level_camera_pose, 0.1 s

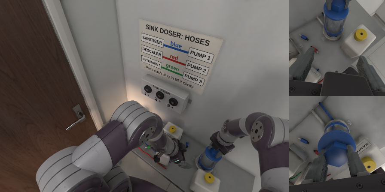R 372 736 328, 1 100 0, 42 0 -91, 41. L 203 702 290, 65 76 7, 11 0 -99, 92. Base. Camera 938, 0 70 71, 100 0 0
R593684332501600500542500409041 L551675323565576507511500401092 B500500500

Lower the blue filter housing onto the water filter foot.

R593685332500600501518501402001
